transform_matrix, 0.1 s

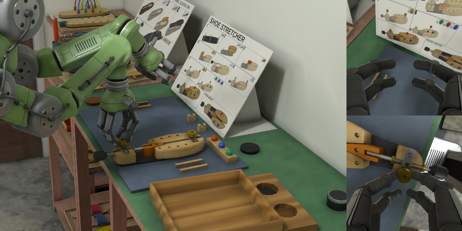R 377 -8 69, 0 0 -100, -97 -25 0, 21, tips 19 -18 147, 18 19 147, -18 11 144, -18 -12 145. L 609 207 138, 61 26 -74, 40 -92 0, 28, tips 18 22 130, 18 -21 130, -18 -22 131, -18 22 131. Base. Camera -99 -1367 816, 39 82 -43, 91 -42 2
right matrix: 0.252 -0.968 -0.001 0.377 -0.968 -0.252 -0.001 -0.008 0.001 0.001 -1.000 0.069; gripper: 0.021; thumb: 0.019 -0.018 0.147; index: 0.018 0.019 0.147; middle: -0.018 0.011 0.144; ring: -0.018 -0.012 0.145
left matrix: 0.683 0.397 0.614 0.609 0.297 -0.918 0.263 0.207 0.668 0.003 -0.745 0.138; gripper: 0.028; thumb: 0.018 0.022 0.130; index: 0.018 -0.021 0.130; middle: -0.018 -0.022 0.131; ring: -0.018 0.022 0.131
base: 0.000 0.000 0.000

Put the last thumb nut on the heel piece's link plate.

right matrix: -0.086 -0.996 -0.003 0.383 -0.996 0.086 -0.001 -0.008 0.001 0.003 -1.000 0.069; gripper: 0.006; thumb: 0.019 -0.013 0.145; index: 0.019 0.012 0.145; middle: -0.018 0.011 0.145; ring: -0.018 -0.013 0.145
left index: 0.018 -0.022 0.130
